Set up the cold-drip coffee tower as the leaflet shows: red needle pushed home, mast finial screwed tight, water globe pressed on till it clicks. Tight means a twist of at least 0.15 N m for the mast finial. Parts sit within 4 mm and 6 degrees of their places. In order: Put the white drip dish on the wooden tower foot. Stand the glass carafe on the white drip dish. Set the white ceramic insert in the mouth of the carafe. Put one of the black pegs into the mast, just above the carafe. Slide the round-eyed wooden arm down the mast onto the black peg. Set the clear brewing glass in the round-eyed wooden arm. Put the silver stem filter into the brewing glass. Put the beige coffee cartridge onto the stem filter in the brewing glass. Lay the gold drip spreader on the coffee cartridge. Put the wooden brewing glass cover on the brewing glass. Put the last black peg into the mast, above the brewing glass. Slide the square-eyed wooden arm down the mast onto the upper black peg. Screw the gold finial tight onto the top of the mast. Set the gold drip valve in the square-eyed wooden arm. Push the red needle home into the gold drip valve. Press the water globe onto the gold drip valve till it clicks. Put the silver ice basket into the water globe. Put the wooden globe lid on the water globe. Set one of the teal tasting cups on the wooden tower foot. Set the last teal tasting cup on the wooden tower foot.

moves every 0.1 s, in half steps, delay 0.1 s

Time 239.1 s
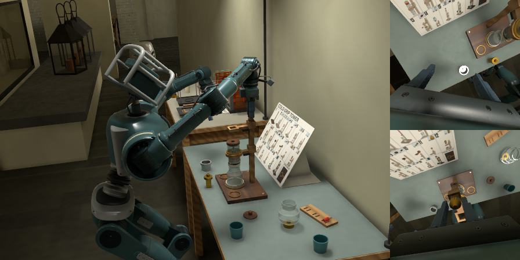C521 R552641656500600499518499402033e511604596 L516659718522597488452500412092e451638768

R500500500501394501500
R500500500500394500500
R501500499500396500500e504508501
R500500500500396500500
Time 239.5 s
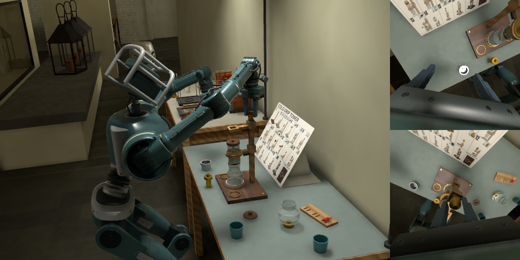C521 R552641656500600499583500444033e513607596 L516659718522597488452500412092e451638768

R499498501500394500500
R500500500500394500500e506508500
R500500500500394500500
R500500500500394500500
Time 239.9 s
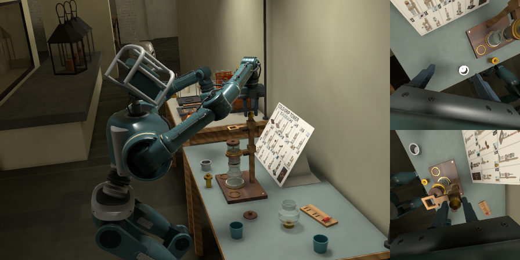C521 R552641656500600499598501519033e514609596 L516659718522597488452500412092e451638768

R500502500500394500500e504506501
R500500500500394500500
R500500500500394500500
R500500500501394501500e504506501
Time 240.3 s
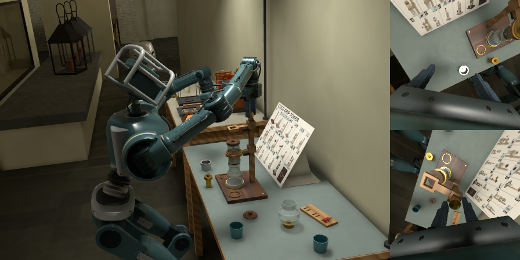C521 R552641656500600499556501583033e515610596 L516659718522597488452500412092e451638768

R500500500501394501500
R500498500500394500500
R500500500500398500500
R500502500500412500500e501502499
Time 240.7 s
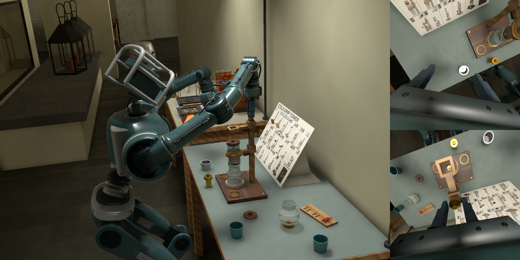C521 R552641656499600499480501598033e516612597 L516659718522597488452500412092e451638768

R500500500500432500467
R500498500500462500500
R500500500500486500500
hold
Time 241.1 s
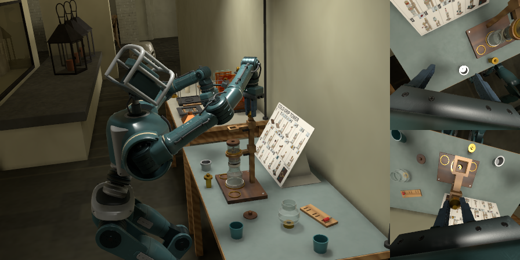C521 R552641656499600498442501582025e516613597 L516659718522597488452500412092e451638768

R500500500500504500500
R500500500500528500500
R500502500500554500500
R500502500500580500500
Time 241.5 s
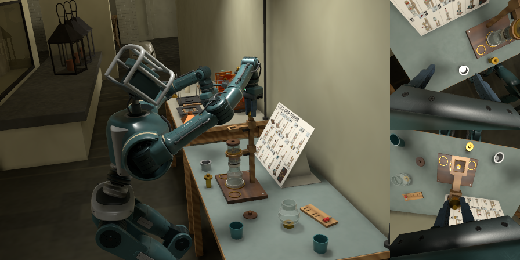C521 R552641656499600498449501586025e516613597 L516659718522597488452500412092e451638768

R500502500500596500500e496490499
R500502500500604500500
R500502500499606499500
R500502500499606499500e496492499
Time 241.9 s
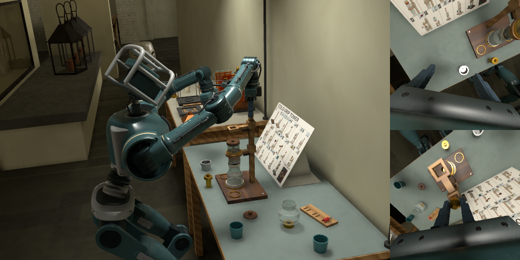C521 R552641656499600499523501597024e516612596 L516659718522597488452500412092e451638768

R500502500500606500500
R500502500500606500500
R500502500499606501500e494488500
R500502500499606501500
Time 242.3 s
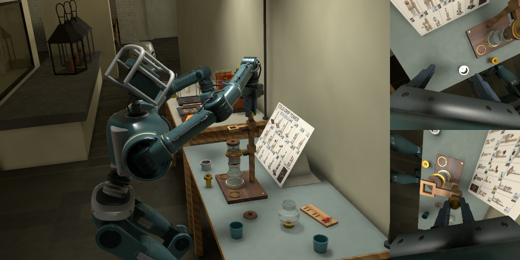C521 R552641656499600499585501552024e515610596 L516659718522597488452500412092e451638768

R500502500499608499500
R500502500497608500500
R500502500499606501500e491490503
R500502500500606500500
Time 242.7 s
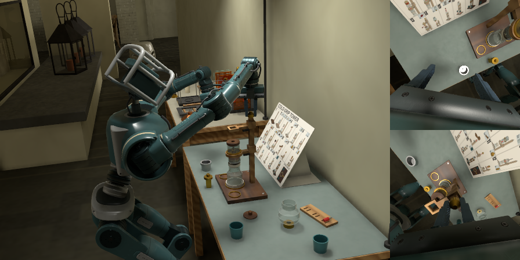C521 R552641656499600499597500475024e514608596 L516659718522597488452500412092e451638768

R500502500499606499500
R500502500500606500500e493488501
R500502500500606500500
R500502500497606500500
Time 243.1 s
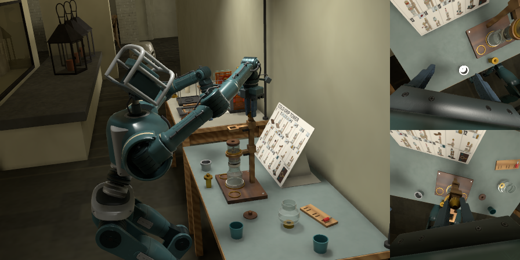C521 R552641656500600500551500414024e512606596 L516659718522597488452500412092e451638768

R500502500499606501500e491488506
R500504500500606500500
R500504500499606499500
R500504500497606500500e490490507
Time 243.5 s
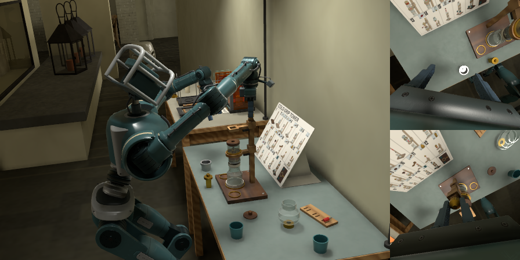C521 R552641656500600500475499403024e511603596 L516659718523597488452500412092e451638768

R499504501499606501500
R499504501499606501500
R499504501497606500500e489488508
R500504500497606500500
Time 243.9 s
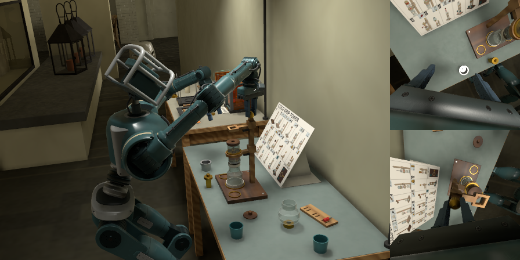C521 R552641656500600499413499450024e509601597 L516659718522597488452500412092e451638768

R500504500499602501500
R500504500500588500500e490492507
R499504501500568500500
R499504501500538500500
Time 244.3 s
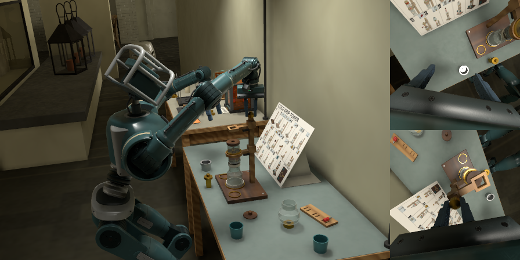C521 R552641656500600499401500512024e506599598 L516659718522597488452500412092e451638768

R500504500500514500500
hold
hold
R500504500499498501510
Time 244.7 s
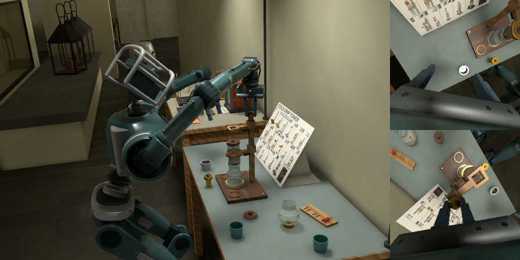C521 R552641656500600499404500529024e506598599 L516659718522597488452500412092e451638768

R500504500499498501509
hold
hold
R499500501501494499500
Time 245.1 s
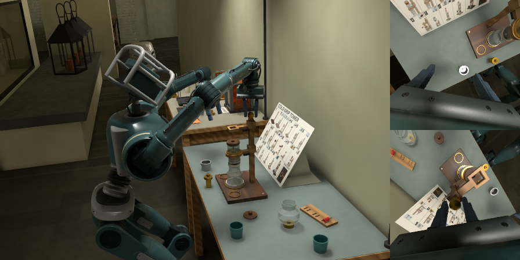C521 R552641656499600499404499529033e506599599 L516659718522597488452500412092e451638768

R501500501501474499500
R500498500500448500500
R500500500500420500500e507506499
R500500500500402500500
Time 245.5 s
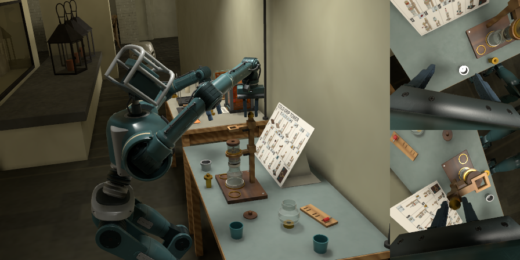C521 R552641656499600499400499502033e507599598 L516659718522597488452500412092e451638768

R500500500500396500500
R500500500501394501500e511510494
R500500500501394501500
R500500500500394500500
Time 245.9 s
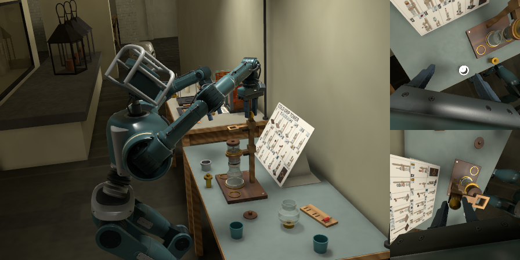C521 R552641656500600499421499439033e509601597 L516659718522597488452500412092e451638768

R500500500500394500500e509510497
R500500500500394500500
R500500500500394500500
R500500500501394501500e507510499
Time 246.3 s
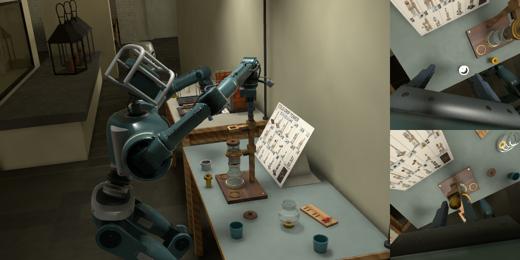C521 R552641656500600499498499400033e511604596 L516659718522597488452500412092e451638768

R500500500501394501500
R500500500500394500500
R500500500500394500500e506508500
R500500500500392500500
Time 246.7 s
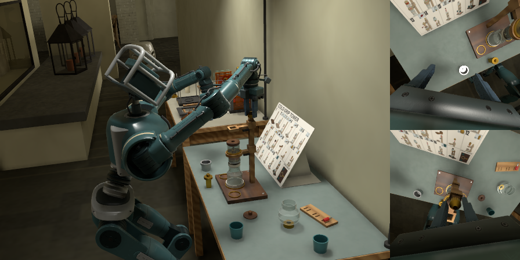C521 R552641656500600499570500428033e513607596 L516659718522597488452500412092e451638768

R500500500500394500500
R500500500500394500500e504508501
R500500500500394500500
R500500500500394500500
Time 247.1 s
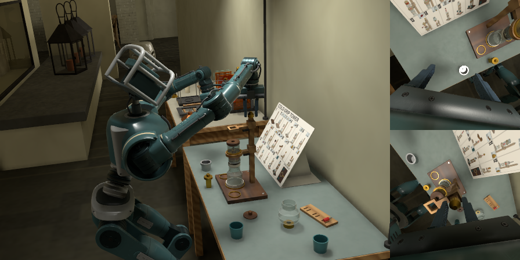C521 R552641656500600499600500500033e514608596 L516659718522597488452500412092e451638768

R500500500501394501500e506508500
R500500500501394501500
R500500500500394500500
R500500500500394500500e501506501
